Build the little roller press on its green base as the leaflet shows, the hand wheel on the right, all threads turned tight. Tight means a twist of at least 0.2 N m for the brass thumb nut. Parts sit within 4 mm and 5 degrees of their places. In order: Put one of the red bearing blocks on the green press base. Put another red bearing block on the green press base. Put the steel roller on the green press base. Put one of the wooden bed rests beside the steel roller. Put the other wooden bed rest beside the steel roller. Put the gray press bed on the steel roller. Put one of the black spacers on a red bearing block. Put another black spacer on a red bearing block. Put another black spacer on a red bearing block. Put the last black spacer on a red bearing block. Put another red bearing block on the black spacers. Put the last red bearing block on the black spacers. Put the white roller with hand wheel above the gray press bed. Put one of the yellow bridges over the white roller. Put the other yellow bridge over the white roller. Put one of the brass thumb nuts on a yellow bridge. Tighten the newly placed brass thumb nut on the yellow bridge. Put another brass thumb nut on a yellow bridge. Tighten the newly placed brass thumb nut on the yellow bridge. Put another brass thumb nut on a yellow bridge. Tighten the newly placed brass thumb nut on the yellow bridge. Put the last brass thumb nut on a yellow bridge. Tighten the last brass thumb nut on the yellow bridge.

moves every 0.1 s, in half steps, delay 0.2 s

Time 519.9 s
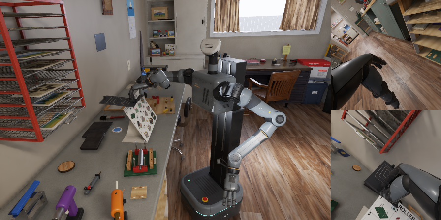C523 R453620556468595501405468499007t517534623i524556625m506558625r487552621e474601644 L583733469500600499533500594096t517513622i529394623m506393625r482393621e662642528

R560554405500496496500e510436403
R560560410499496497500e520440402
R560562413499494497500e524472400
R561572420e523512404
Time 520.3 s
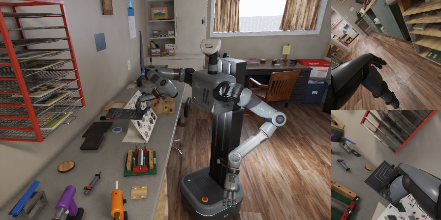C523 R465632535470595501405470497007t517534623i524556625m506558625r487552621e476587621 L583733469500600500533500594096t517513622i529394623m506393625r482393621e662642528

R558582428499496497500e526534411
R551592440501496498500
R544598452501496498500t502525490i499484492m500482489
R531594468
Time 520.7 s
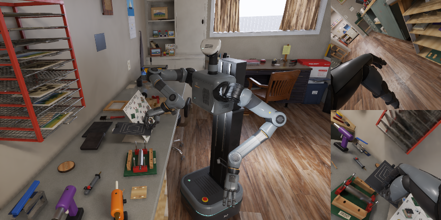C523 R479653517472596502404472494007t517533623i524556625m506558625r487552621e481593602 L583733469500600500533500594096t517513622i529394623m506393625r482393621e663642527

R518584483e516544470
R508550495e508522486
R503516499
hold
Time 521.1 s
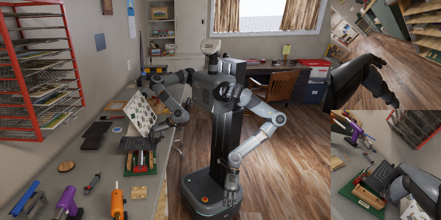C523 R482667513473596502404473493007t517533623i524556624m506558625r487552621e485602594 L583733469500600500533500594096t517513622i529394623m506393625r482393621e662642528

hold
R500506500505494491500
R501516498510488483500
R501532498507492488500
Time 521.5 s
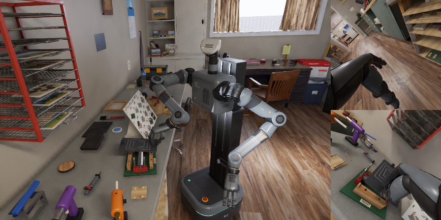C523 R482669513478597503403478490007t517533623i524556624m506558625r487552621e484602595 L583733469500600500533500594096t517513622i529394623m506393625r482393621e662642528

R502546501
R502550501500500500500
R500540500e505516496
R499522502e503506495
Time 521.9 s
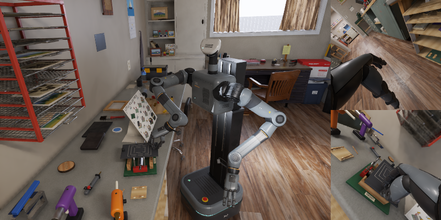C523 R482677513481598505402482487007t517533623i524556624m506558625r487552621e485607595 L583733469500600500533500594096t517513622i529394623m506393625r482393621e662642528

R502506501
hold
Rt502524491m500481488
hold
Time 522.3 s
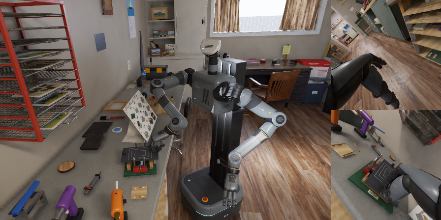C523 R483680513481598505402482487007t517533623i524556624m506558625r487552621e485608594 L583733469500600500533500594096t517513622i529394623m506393625r482393621e663642527

R500502500
R500506500
R500508500
R500506500
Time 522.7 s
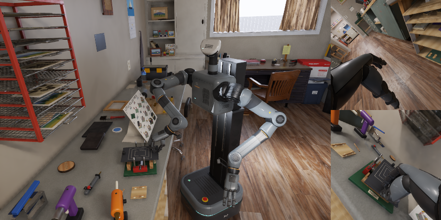C523 R483681513481598505402482487007t517533623i524556624m506558625r487552621e485608594 L583733469500600500533500594096t517513622i529394623m506393625r482393621e663642527

R500504500
R500504500
R500502500498498499500
R500500500498494499500
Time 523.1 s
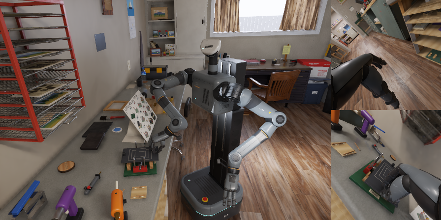C523 R482683513481598505402482487007t517533623i524556624m506558625r487552621e485609594 L583733469500600500533500594096t517513622i529394623m506393625r482393621e663642527

R500500500500492500500
R500500500500494500500
R500500500498496499500
R500500500497498498500
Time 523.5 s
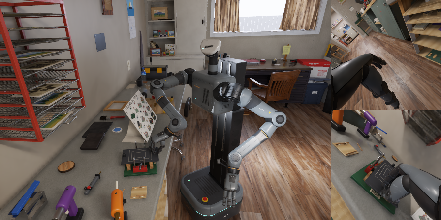C523 R482683513483598503403483483007t517533623i524556624m506558625r487552621e484609595 L583733469500600500533500594096t517513622i529394623m506393625r482393621e663642527

R501502503496498500500
R501502503494500499500
R499504502492502498500
R499506502491502499500
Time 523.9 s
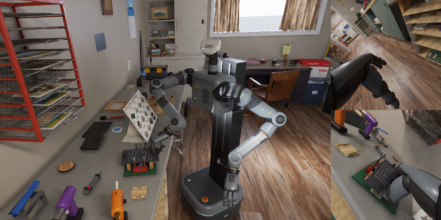C523 R482684513484599499403485483007t517533623i524555624m506558624r487552621e483609597 L583733469500600500533500594096t517513622i529394623m506393625r482393621e663642527

R501504503
hold
Ri499485493
hold
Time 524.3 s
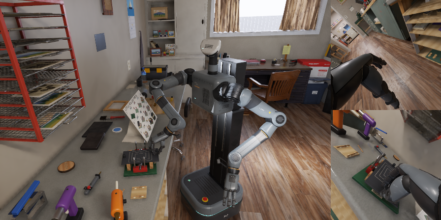C523 R482685513485599496403484484007t517533623i524555624m506558624r487552621e483610599 L583733469500600500533500594096t517513622i529394623m506393625r482393621e663642527

R500500500500500500500t502519493i499489495m500487493
R500500500500502500500t500507499i500496499m500495498
Rt500499500i500501500m500501500r500501500
Rt500499500i500501500m500501500r500502500
R500498500500498500500t500498499i500501499m500501499r500503500
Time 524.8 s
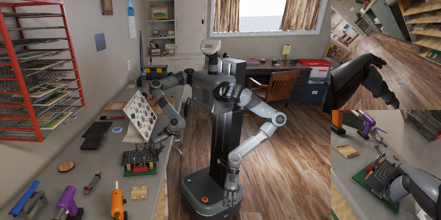C523 R482685513485599496402485485011t517531624i524557625m506560625r487552621e483611598 L583733469500600500533500594096t517513622i529394623m506393625r482393621e663642527

Ri500502499m500502499r500503500
Rt500495500i501507500m500506500r499507500
Rt500489500i501513501m500512500r499513500
R500496500i501513501m500511500r498517500
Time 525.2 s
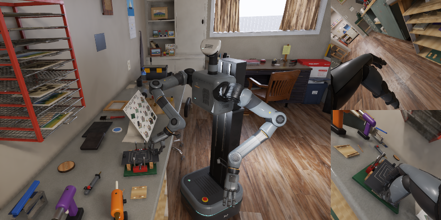C523 R482684513485599496402485484016t517529623i525560624m506563624r487556621e483610599 L583733469500600500533500594096t517513622i529394623m506393625r482393621e663642527

R500470500t500494501r499512500e497478501
R500442500t500499500m500502500r499507500
R500424500
R499426502t500501500
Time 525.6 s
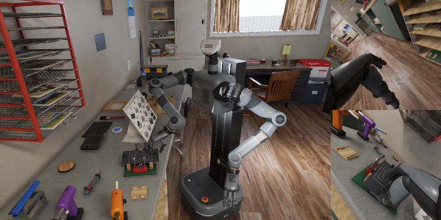C523 R482678513485599496403485484037t517520624i526573625m506573624r485572621e482606599 L583733469500600500533500594096t517513622i529394623m506393625r482393621e662642528

R500454500
R500484500
hold
hold
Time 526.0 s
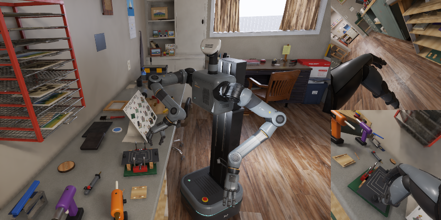C523 R482668513485599496402485484036t517521624i526573625m506573625r485573621e481602601 L583733469500600500533500594096t517513622i529394623m506393625r482393621e662642528

hold
Rt500496500i500505501m500502500r500499499
Rt500486502i501513502m500511502r501487494
Rt500476501i502524501m500522502r502471476
Rt500474498i502524498m500529500r502469457
Rt500480496i502516497m500523498r501483459
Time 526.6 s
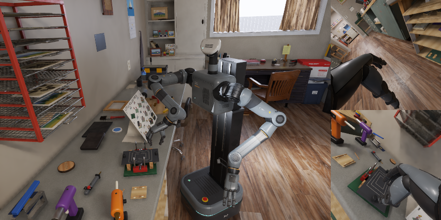C523 R482668513485599496402485484062t517507626i527587627m506584627r486558613e481602601 L583733469500600500533500594096t517513622i529394623m506393625r482393621e662642528

Ri501510497r500495474
Rr500501488
Rr500499494
Rr500500496
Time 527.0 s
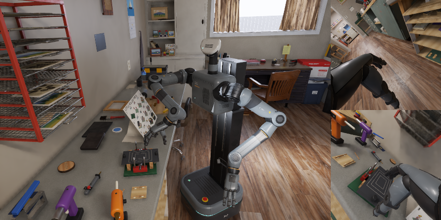C523 R482668513485599496402485484096t517488622i529605624m506606625r487540571e481602601 L583733469500600500533500594096t517513622i529394623m506393625r482393621e662642528

hold
hold
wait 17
Re499522502
R501500498e499556509
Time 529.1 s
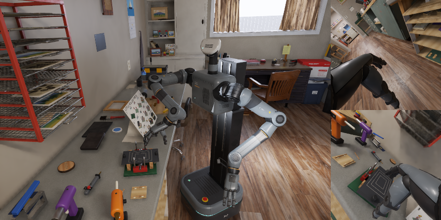C523 R482668513485599496402485484096t517487622i529606623m506607625r487540567e481602601 L583733469500600500533500594096t517513622i529394623m506393625r482393621e662642528

Re503574511
R500500500e507574511
R500500500e512574512
R500500500499500502500e518574509
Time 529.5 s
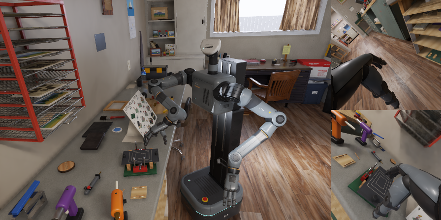C523 R482668513485599497402485484096t517487622i529606623m506607625r487540567e481616603 L583733469500600500533500594096t517513622i529394623m506393625r482393621e662642528

R500494500t500510502i499493501m500497500e519562507
R497470505t500515502i499487501m500491500e504518505
R495442511t500518502i499485501m500488500e490482505
R490416524500502500500t500514500i499487500m500488500e482468515
